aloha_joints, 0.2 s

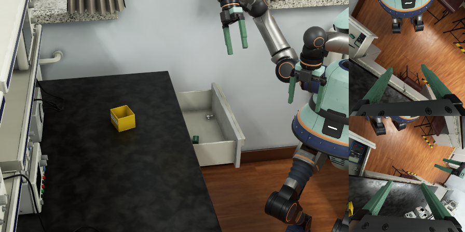R joints 25 136 3 89 -17 91 -148, 312 -338 541, 40 47 -79, 26 76 59, 80. L joints 147 -12 -126 45 -21 105 -134, 409 -33 467, 0 0 -100, 0 100 0, 80. Torso joints 143. Camera 1763 427 1306, -68 -49 -54, -58 81 0
[2.559, -0.202, -2.208, 0.778, -0.362, 1.832, -2.336, 1.00, 0.445, 2.366, 0.058, 1.546, -0.288, 1.588, -2.580, 1.00, 0.143]

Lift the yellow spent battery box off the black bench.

[2.558, -0.205, -2.208, 0.772, -0.362, 1.835, -2.337, 1.00, 0.512, 2.278, -0.037, 1.538, -0.203, 1.387, -2.427, 1.00, 0.142]
